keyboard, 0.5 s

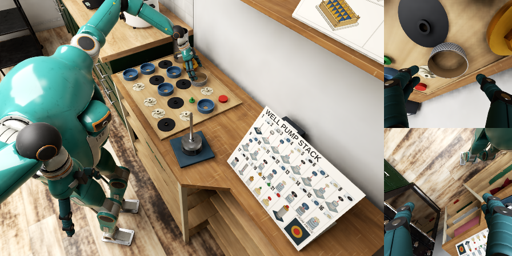R -277 595 283, 0 100 -1, 10 1 99, 126, tips 0 -75 146, 12 74 147, -12 74 147. L 23 850 1164, 43 89 -13, 29 0 96, 110, tips 0 64 146, 12 -63 147, -12 -63 147. Base. Camera 1730, 0 75 66, 100 1 0

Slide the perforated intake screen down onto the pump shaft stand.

L> d6 f41 s1
